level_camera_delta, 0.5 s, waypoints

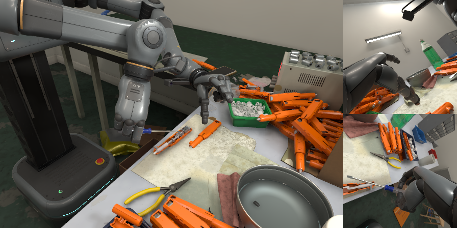R -89 358 430, -27 94 20, -5 20 -98, 0, tips 17 33 107, 25 56 109, 6 45 64, -14 43 56. L 135 339 505, 28 53 -80, -32 84 45, 73, tips 33 14 121, 30 -110 121, 6 -40 65, -13 -38 59. Camera 1192, 1 57 82, 100 -2 0

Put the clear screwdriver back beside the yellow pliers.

R539523452482480472499t503513494i499486489m500500500r500500500 L500500500500500500501t500500500i500500500m500500500r500500500
